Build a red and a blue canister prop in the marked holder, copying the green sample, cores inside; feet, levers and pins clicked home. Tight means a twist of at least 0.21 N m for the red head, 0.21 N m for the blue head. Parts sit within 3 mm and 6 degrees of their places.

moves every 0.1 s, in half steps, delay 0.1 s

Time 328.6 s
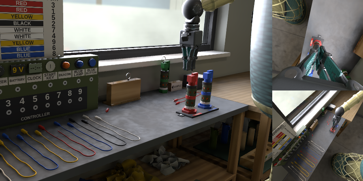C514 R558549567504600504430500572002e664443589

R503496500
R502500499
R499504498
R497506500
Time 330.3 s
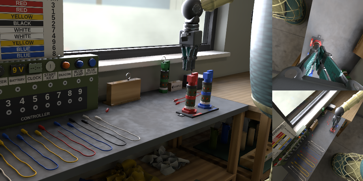C514 R558549567504600504430500572002e662442589

hold
R502502499
R503496500
R504494499
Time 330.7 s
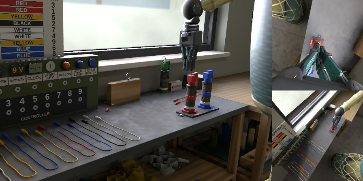C514 R558549567504600504430500572002e663442589

R504496499
R502502499
R499506498
R499506498
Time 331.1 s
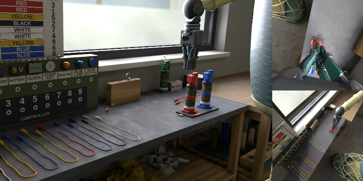C514 R559549567504600504430500572002e664442589

R502508499
hold
hold
R500508500
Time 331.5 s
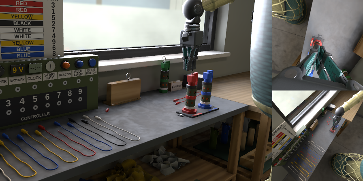C514 R559549567504600504430500572002e663442589

hold
R500506500
R500502500
R500496500
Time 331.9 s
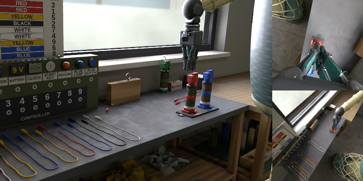C514 R559549567504600504430500572002e663442589

R498494501
R497496502
R496502501
R497506500e498506501
